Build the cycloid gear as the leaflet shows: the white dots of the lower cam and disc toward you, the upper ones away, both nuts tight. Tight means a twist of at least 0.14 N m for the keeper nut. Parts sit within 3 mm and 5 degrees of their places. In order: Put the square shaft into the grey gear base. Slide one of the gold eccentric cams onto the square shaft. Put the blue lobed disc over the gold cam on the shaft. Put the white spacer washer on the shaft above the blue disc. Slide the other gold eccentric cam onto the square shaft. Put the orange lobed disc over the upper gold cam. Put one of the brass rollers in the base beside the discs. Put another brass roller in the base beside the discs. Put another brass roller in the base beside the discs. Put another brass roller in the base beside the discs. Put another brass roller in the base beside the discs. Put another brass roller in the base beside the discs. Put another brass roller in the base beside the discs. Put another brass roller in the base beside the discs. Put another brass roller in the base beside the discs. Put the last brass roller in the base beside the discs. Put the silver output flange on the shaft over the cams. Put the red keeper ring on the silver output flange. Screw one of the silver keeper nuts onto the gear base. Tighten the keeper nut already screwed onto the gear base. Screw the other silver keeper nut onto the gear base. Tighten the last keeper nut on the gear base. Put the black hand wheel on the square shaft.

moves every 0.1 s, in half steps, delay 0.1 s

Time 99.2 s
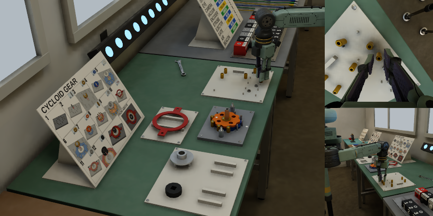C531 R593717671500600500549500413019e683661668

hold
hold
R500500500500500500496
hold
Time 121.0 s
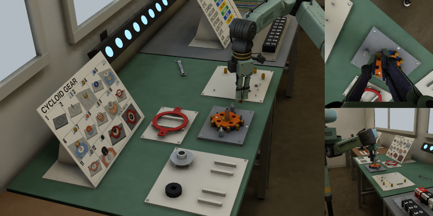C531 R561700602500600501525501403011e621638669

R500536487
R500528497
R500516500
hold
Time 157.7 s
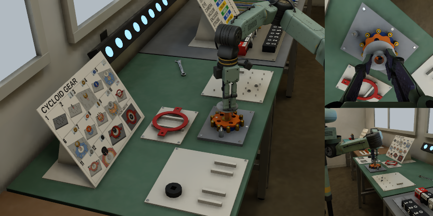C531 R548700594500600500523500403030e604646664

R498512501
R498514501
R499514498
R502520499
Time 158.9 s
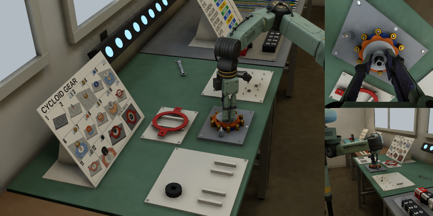C531 R547712594500600500522500403030e603651665

hold
R500502500
hold
R500502500500500500515
R500502500500500500507
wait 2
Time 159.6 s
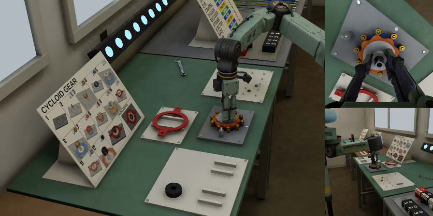C531 R547713594500600500522500403030e603651665

hold
hold
R500498500
R500488500
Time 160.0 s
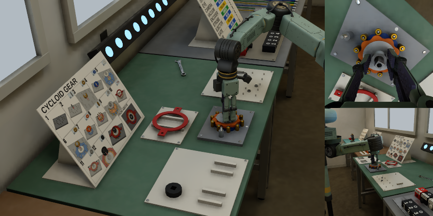C531 R547713594500600500522500403037e603651665

R500474500
R500454500
R498440501
R491444505500496500500e503472495
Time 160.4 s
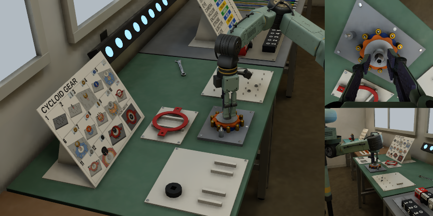C531 R547707594500600500522500403037e603649665

R481460511500488500500
R460480524500474500500
R439496536499460498500
R423504545500450500500e474522491
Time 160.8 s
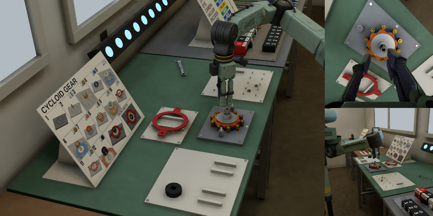C531 R543698597500600500533500405037e603646664

R411504553501442502500e470518486
R405502558501438502500e463518482
R406504557500440500500e461518478
R411506553501442502500e461514476
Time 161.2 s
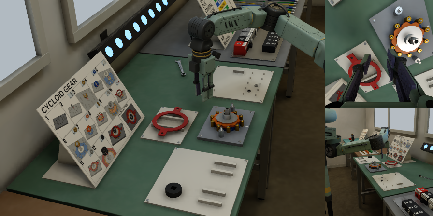C531 R524698608501600500568499427037e596651661

R418510549503446503500e462512474
R433524539503456503500e468516478
R457542526501472502500e482522489
R478556514501486502500e493526498
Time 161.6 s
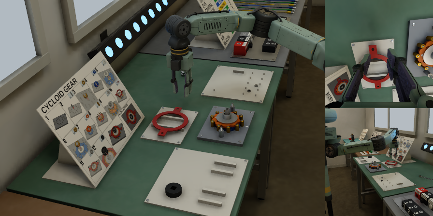C531 R507701618501600500591499459037e587655656

R493560504
R497550500
R500534500500500503500
R500514500
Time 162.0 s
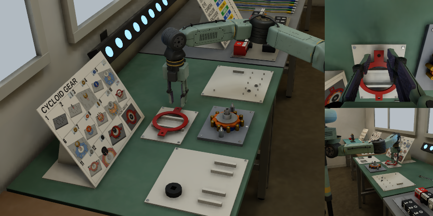C531 R504713620501600500593499465037e586661656

hold
R500500500
hold
R500502500
R502510499
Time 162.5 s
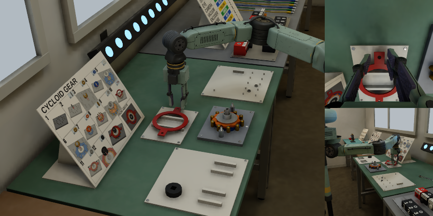C531 R504715620500600500594500465037e587662656

R503518497
R502518499
R500514500
hold
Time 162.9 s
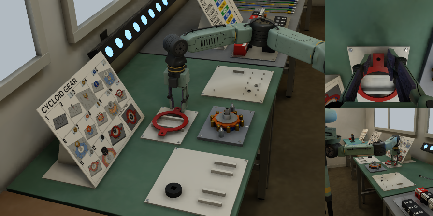C531 R504718620500600500593500465037e587664657

hold
R500500500500500500477
hold
hold
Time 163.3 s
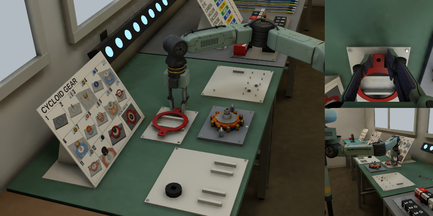C531 R504719620500600500594500465034e587664657

hold
hold
hold
hold
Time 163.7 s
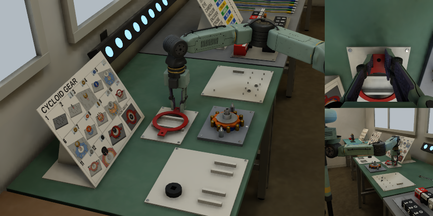C531 R504719620500600500594500465026e587664657

hold
hold
hold
R500486500
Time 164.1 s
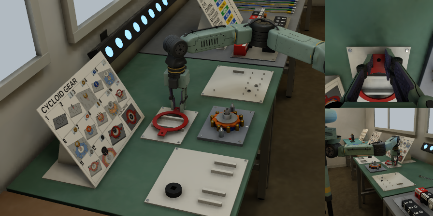C531 R504719620500600500594500465026e587664657

R500470500
R500452500e500468497
R500442500
R500436500
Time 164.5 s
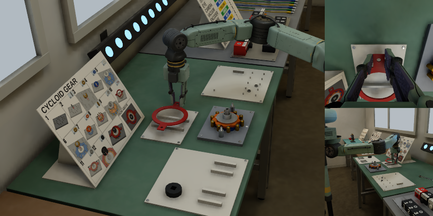C531 R504711620500600500594500465026e587660656

R502438499
R511446498
R524458498
R554478496e535486525
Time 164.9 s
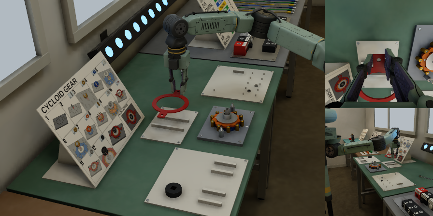C531 R506699620500600500594500465025e587654655

R583496492e555492540
R603502491e570502548
R612504489e572506544
R619504488e579508543
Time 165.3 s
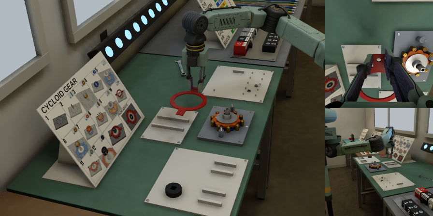C531 R524697618499600501593501465025e598653663

R619504488e582500538
R609506489e580476526
R593514489e571474518
R562532492e546500513
